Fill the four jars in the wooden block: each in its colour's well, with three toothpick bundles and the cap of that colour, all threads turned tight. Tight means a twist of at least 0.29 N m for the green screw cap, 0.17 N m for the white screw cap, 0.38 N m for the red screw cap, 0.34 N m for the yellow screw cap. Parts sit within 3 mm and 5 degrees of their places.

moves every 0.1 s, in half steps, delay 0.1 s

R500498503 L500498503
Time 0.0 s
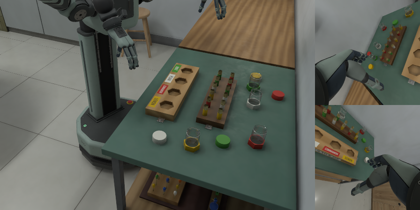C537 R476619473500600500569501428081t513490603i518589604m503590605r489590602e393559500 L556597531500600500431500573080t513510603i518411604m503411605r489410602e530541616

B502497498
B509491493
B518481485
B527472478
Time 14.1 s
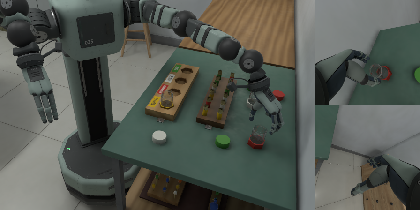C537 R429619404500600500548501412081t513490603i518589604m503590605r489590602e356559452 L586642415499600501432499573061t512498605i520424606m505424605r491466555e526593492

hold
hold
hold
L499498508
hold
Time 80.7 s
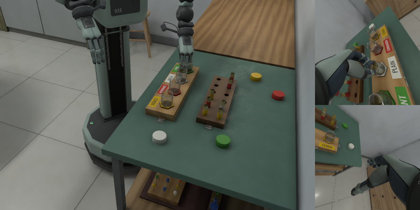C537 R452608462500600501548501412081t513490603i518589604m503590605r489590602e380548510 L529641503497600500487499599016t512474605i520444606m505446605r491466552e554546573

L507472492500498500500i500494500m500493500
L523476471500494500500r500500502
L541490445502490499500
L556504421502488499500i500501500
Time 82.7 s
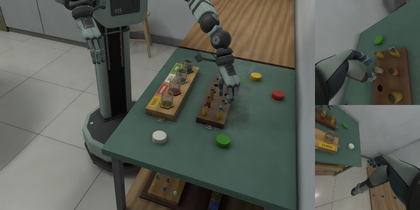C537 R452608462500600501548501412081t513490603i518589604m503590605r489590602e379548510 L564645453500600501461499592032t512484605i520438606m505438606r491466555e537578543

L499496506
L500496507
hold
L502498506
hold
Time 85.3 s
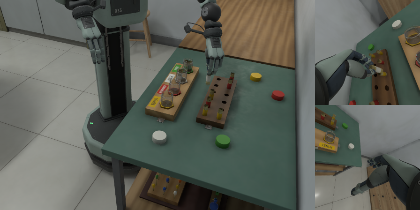C537 R452608462500600501548501412081t513490603i518589604m503590605r489590602e379548510 L548628477501600501490500599010t512472605i520449606m505450606r491465551e549548566

L432494600501536502500e529466566
L434494596503534500500e522472561
L447496579503528500500e514482547
L463498554501520502500
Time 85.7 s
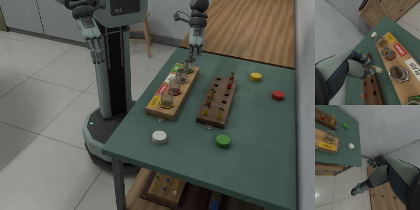C537 R452608462500600501548501412081t513490603i518589604m503590605r489590602e380548510 L534627496501600501514499599010t512472605i520449606m505450606r491465551e554542579

L481500529501512502500
hold
hold
hold
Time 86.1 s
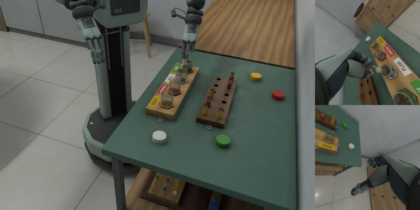C537 R452608462500600501548501412081t513490603i518589604m503590605r489590602e380548510 L532627499500600501519499598010t512472605i520449606m505450606r491465551e555541581

L500498503
hold
hold
L500500500
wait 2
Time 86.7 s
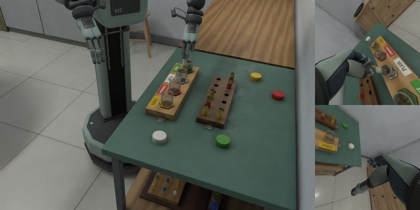C537 R452608462500600501548501412081t513490603i518589604m503590605r489590602e380548510 L532627499500600501519499598010t512472605i520449606m505450606r491465551e554541581

hold
L501506504496500501500
L501514504492500503500
L502518503
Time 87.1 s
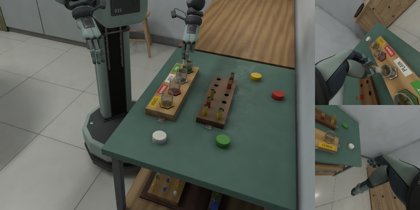C537 R452608462500600501548501412081t513490603i518589604m503590605r489590602e380548510 L532628499499600499519501598010t512472605i520449606m505450606r491465551e556542581

L501520502
L500526503
L500530503
L500534503498500497500
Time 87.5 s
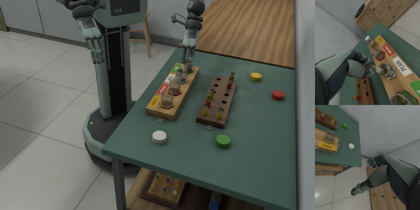C537 R452608462500600501548501412081t513490603i518589604m503590605r489590602e380548510 L532634499499600498519502598010t512472605i520449606m505450606r491465551e557545579

L498536504496500495500
L495530504498500494500
L497522502498500494500
hold
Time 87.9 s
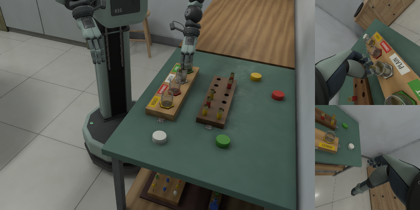C537 R452608462500600501548501412081t513490603i518589604m503590605r489590602e380548510 L532640499503600497519503598010t512472605i520449606m505450606r491465551e557547575

L500502503
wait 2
Lt500497499i500503499m500501499
L500498503500498500500t500499500i500501500m500501500
Lt500501500i500499500m500499500
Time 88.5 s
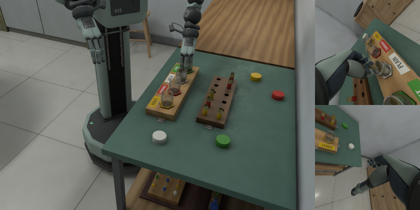C537 R452608462500600501548501412081t513490603i518589604m503590605r489590602e380548510 L532641499503600496519503598010t512473605i521449606m505450605r491465551e557547575

hold
Lt500501500i500498500m500498500
Lm500498500
L501496502t500504500i499495500m500495500
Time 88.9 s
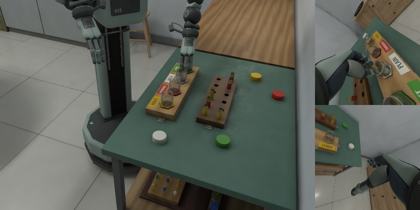C537 R452608462500600501548501412081t513490603i518589604m503590605r489590602e380548510 L532641500503600497518503598014t512474605i521447606m505448606r491465551e557547575

L501492502t500507499i499493499m500493500r500501502
L500480500t501509499i499492499m500491500r500501503
L504472495500498500500r500501503
L516476471500488500500r500500502
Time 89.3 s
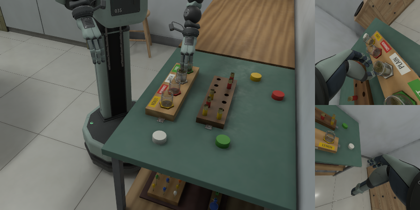C537 R452608462500600501548501412081t513490603i518589604m503590605r489590602e380548510 L532638499503600497518503598029t512481605i520440606m505440606r491466553e556545576

L528490444501478502500t500501500
L540504416502470503500r500500501
L550512399502466503500
L553514394502462503500
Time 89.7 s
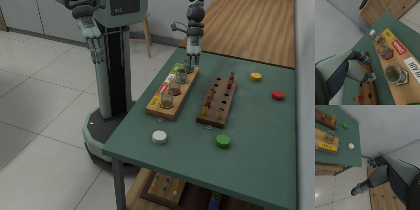C537 R452608462500600500548501412081t513490603i518589604m503590605r489590602e380548510 L539637485502600498501502600033t513484605i520438605m505438606r491466555e551550566

L552512395501462502500
L548512403501466502500
L543514416501470502500
L528520447500480500500
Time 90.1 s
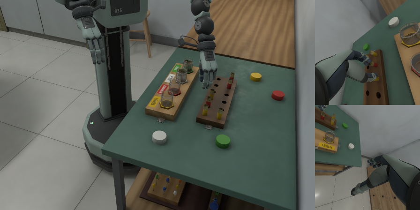C537 R452608462500600501548501412081t513490603i518589604m503590605r489590602e379548510 L549640464500600501476499597033t513483605i520438606m505438606r491466555e541563550

L513526478497490500500
L508518497
hold
hold
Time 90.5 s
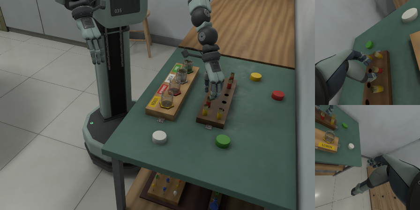C537 R452608462500600501548501412081t513490603i518589604m503590605r489590602e379548510 L552645458500600501469499595033t513483605i520438606m505438606r491466555e540568547

hold
L501504502502500499500t500498500i500502500m500503500
L501510502t500495500i500506500m500506500
L502514503t500495500
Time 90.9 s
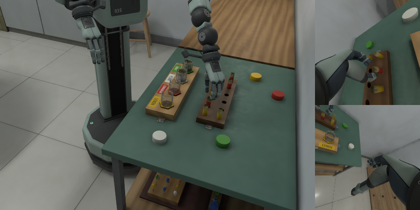C537 R452608462500600501548501412081t513490603i518589604m503590605r489590602e379548510 L552645458501600501469499595030t513482605i520439606m505439606r491466555e539569547

L501514504t500495500i500506500m500506500
L501510504t500496500i500506500m500506500
L500506503t500496500i500506500m500506500
Lt500496500i500506500m500506500
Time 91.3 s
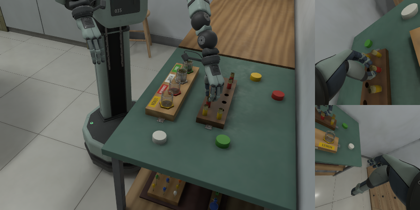C537 R452608462500600501548501412081t513490603i518589604m503590605r489590602e379548510 L552648458501600501469499595017t513477605i520447606m505447606r491466555e539570546

L500500503t500495500i500506500m500506500
L501500504t500499500i500503500m500506500
L501498504t500497499i500503499m500502499
L501484504t500494498m500502498r500500498
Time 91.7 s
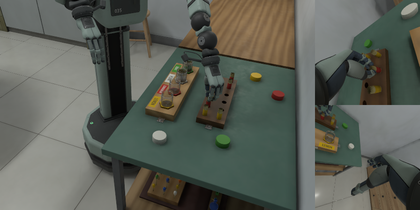C537 R452608462500600501548501412081t513490603i518589604m503590605r489590602e379548510 L552648458501600501469499595011t513476605i520451606m505453607r491466555e539570546

L500466503m500501498
L495442506500506500500r500500497
L485424513500514500500i499503499e507460520
L465418526500534500500
